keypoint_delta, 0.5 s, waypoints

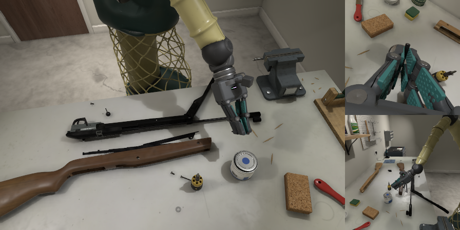R 177 578 365, 29 63 -72, -91 -4 -41, 7. Camera 739, -3 81 58, 100 4 0

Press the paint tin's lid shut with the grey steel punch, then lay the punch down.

R510512484452579606466580608
